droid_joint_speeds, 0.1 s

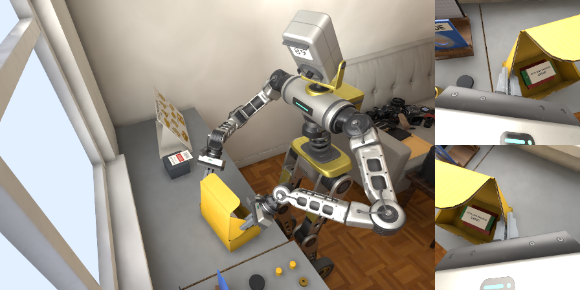R joints 35 27 -42 103 37 -69 5, 527 -68 152, 53 40 -75, 65 -75 6, 2. L joints 50 59 -70 118 36 -54 43, 488 191 152, 63 -23 -74, -40 -92 -6, 2. Torso joints 466. Base. Camera 760 711 1000, -29 -73 -62, -90 42 -8

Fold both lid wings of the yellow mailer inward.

[-0.25, -0.33, -0.06, 0.23, -1.09, -0.32, 1.06, 1.00, -0.24, -0.44, 0.09, 0.16, -0.84, -0.91, 1.10, 1.00, 0.000, 0.000, 0.000, 0.00]
